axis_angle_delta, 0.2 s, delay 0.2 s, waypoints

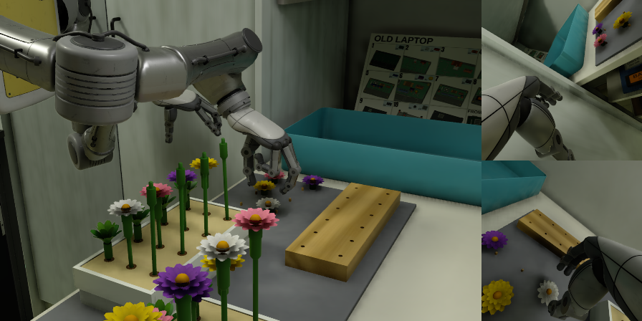R 629 -69 73, 0 0 -100, 95 -31 1, 54, tips 13 16 134, 25 86 136, 7 85 135, -11 43 72. L 396 208 71, 11 37 -92, -95 -24 -21, 104, tips 9 10 133, 25 -112 135, 6 -113 135, -11 -113 131. Base. Camera 769 -1013 459, -19 92 -34, 98 20 -1

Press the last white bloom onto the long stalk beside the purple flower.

right position: 0.0 0.0 -0.4; rotation: 0.28 -0.63 -0.73 0.3; gripper: 5.3; thumb: -0.1 0.0 0.0; index: 0.0 0.0 0.0; middle: 0.0 0.1 0.0; ring: 0.0 0.0 0.0
left position: 0.0 -0.1 0.0; rotation: 0.16 0.61 -0.78 0.6
base: 0.0 0.0 0.1
